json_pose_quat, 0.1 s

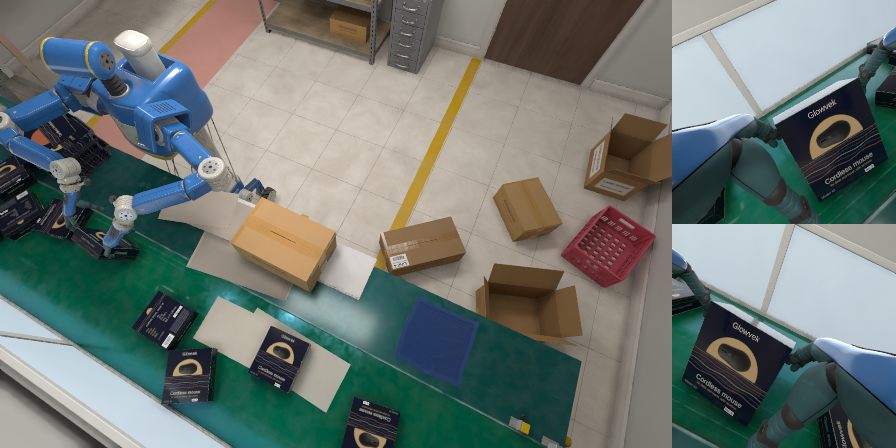R 511 87 925, 1 30 -95, 100 -1 1, 96, tips 15 -12 123, 20 108 123, 4 106 125. L 519 271 926, -1 -30 -95, -100 6 -1, 96, tips 15 12 123, 21 -109 123, 4 -106 125. Base. Camera 512 1301 2130, -35 -25 -90, -50 87 -5
{"right": {"position": [0.511, 0.087, 0.925], "rotation": [0.105, -0.703, -0.694, -0.113], "gripper": 0.096, "thumb": [0.015, -0.012, 0.123], "index": [0.020, 0.108, 0.123], "middle": [0.004, 0.106, 0.125]}, "left": {"position": [0.519, 0.271, 0.926], "rotation": [0.106, 0.678, -0.719, 0.107], "gripper": 0.096, "thumb": [0.015, 0.012, 0.123], "index": [0.021, -0.109, 0.123], "middle": [0.004, -0.106, 0.125]}, "base": [0.000, 0.000, 0.000]}

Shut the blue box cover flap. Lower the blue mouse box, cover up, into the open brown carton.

{"right": {"position": [0.478, 0.092, 0.924], "rotation": [0.109, -0.696, -0.701, -0.110], "index": [0.026, 0.106, 0.124]}, "left": {"position": [0.487, 0.269, 0.925], "rotation": [0.111, 0.672, -0.724, 0.106], "index": [0.026, -0.107, 0.124]}}
